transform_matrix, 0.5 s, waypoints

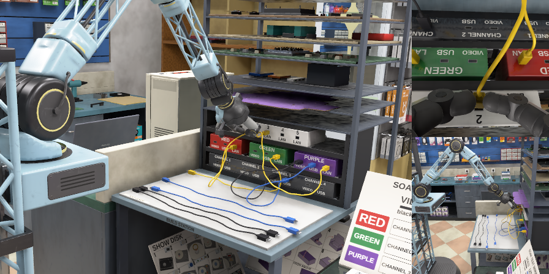R 898 81 203, 73 9 -68, -8 100 6, 7, tips 0 -17 159, 30 94 176, 0 13 161, -30 94 177. Base. Camera -443 -998 579, 71 67 -23, 69 -72 3
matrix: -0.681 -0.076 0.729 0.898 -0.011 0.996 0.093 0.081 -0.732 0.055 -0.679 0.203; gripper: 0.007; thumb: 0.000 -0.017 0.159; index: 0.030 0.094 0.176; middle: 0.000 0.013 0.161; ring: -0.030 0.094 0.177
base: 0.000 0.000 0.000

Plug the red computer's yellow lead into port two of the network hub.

matrix: -0.689 -0.084 0.719 0.909 -0.051 0.996 0.068 0.082 -0.723 0.010 -0.691 0.204; gripper: 0.000; thumb: 0.000 -0.005 0.151; index: 0.030 0.093 0.177; middle: 0.000 -0.006 0.149; ring: -0.030 0.093 0.177
